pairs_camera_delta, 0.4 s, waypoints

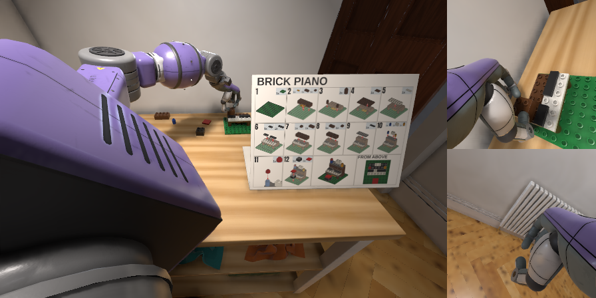R 527 272 -224, 0 76 64, 98 11 -14, 7, tips 17 31 107, 18 63 108, 6 44 74, -10 40 66. L 32 -167 715, 0 77 64, -66 48 -58, 16, tips 17 -25 107, 18 -68 108, 6 -45 63, -11 -43 56. Base. Head 60 40. Camera 391, 0 -76 -64

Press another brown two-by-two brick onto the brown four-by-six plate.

R: position x=+0 y=+0 z=+0 grip=-1 thumb thumb_x=+0 thumb_y=+1 thumb_z=+0 index index_x=+0 index_y=+0 index_z=+0 middle middle_x=+0 middle_y=+0 middle_z=+0 ring ring_x=+0 ring_y=+0 ring_z=+0 | L: position x=+1 y=+4 z=-1 grip=-15 thumb thumb_x=+0 thumb_y=-6 thumb_z=-2 index index_x=+0 index_y=+6 index_z=-2 middle middle_x=+0 middle_y=+0 middle_z=+0 ring ring_x=+0 ring_y=+0 ring_z=+0 | base forward=+0 left=+0 turn_left=+0.0
